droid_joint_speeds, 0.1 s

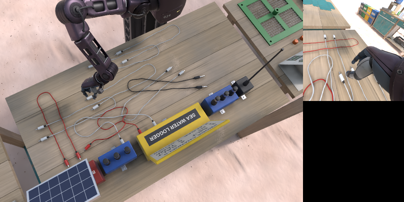R joints 2 120 -39 124 -112 71 2, 266 -521 112, 33 -22 -92, -73 -67 -10, 15, tips 13 20 104, 12 58 105, 5 37 62, -8 34 55, -18 33 50. Torso joints 636. Base. Camera 711 -522 1231, -24 20 -95, 50 87 6

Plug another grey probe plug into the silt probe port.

[-4.16, 0.69, 3.28, -1.77, 3.70, 0.48, 2.37, 0.82, 0.000, 0.000, 0.000, 0.000, 0.000, 0.000, 0.000, 0.000, 0.000, 0.000, 0.000, 0.000, 0.000, 0.000, 0.000, 0.001, 0.000, 0.000, 0.00]
